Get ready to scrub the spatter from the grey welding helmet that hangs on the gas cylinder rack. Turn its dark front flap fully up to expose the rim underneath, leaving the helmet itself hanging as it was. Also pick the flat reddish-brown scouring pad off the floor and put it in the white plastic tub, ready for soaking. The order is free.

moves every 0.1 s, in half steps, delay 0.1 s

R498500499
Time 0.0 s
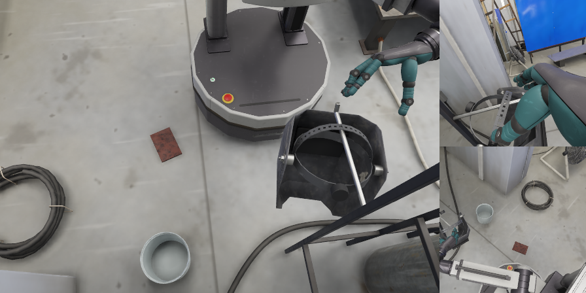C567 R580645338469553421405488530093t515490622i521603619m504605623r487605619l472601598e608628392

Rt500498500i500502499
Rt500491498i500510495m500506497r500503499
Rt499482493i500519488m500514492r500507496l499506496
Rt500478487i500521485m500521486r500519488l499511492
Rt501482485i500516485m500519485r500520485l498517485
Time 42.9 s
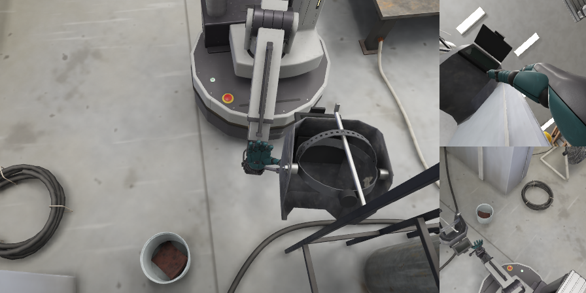C567 R539749338497436423503423563060t570547611i523617613m504627616r485628606l464615588e538789380

Rt466475500m500488503l504495504
Rt488488497r501496502l502495503
Rt497495498
Rt496497498
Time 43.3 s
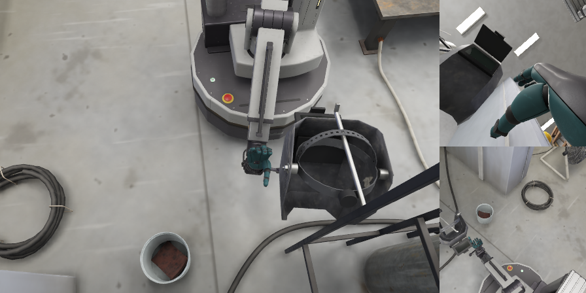C567 R539749338497436423503423563093t517494624i521604619m504606623r487607619l470604597e538789380

Rt498499499
hold
hold
hold
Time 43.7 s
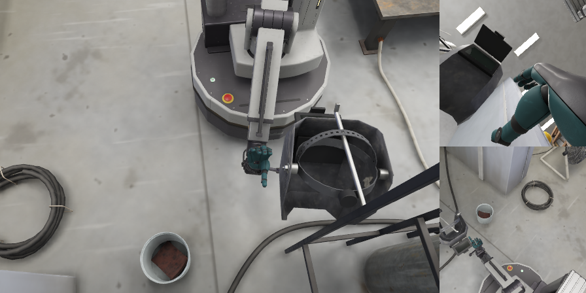C567 R539749338497436423503423563093t515490622i521604619m504605623r488606619l472602598e538789380

hold
hold
hold
hold
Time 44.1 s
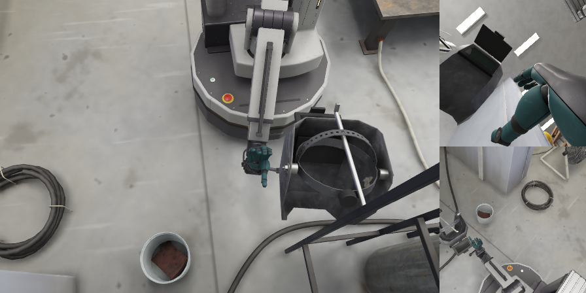C567 R539749338497436423503423563093t515490622i521604619m504605623r488606619l472602598e538789380

hold
hold
hold
hold
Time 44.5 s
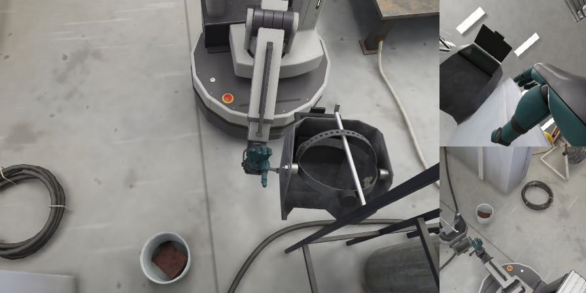C567 R539749338497436423503423563093t515490622i521604619m504605623r488606619l472602598e538789380

done
